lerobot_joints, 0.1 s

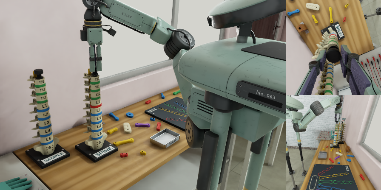R joints 34 124 -69 79 -58 113 170, 684 120 395, 1 -1 -100, -93 38 -1, 31. Torso joints 611. Base. Camera -213 674 720, 68 -62 -39, -66 -75 3
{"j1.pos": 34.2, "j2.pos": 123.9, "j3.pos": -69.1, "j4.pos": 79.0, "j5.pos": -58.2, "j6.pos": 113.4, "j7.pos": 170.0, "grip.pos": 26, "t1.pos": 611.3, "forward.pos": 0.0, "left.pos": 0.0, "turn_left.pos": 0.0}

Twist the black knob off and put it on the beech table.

{"j1.pos": 34.3, "j2.pos": 124.0, "j3.pos": -69.1, "j4.pos": 79.1, "j5.pos": -58.0, "j6.pos": 113.4, "j7.pos": 170.4, "grip.pos": 16, "t1.pos": 611.3, "forward.pos": -0.1, "left.pos": 0.0, "turn_left.pos": 0.0}
